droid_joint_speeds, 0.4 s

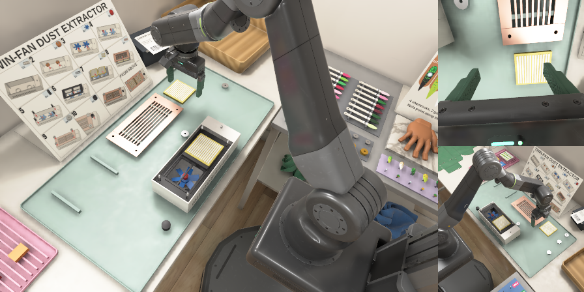R joints 15 52 73 0 55 -105, 595 -216 100, -1 0 -100, 100 -1 -1, 100. Torso joints 470. Base. Camera 205 380 790, 21 -54 -82, -85 -51 12

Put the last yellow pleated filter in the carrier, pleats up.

[0.09, 0.29, -0.46, 0.02, 0.16, -0.11, 0.09, 0.000, 0.000, 0.000, 0.000]
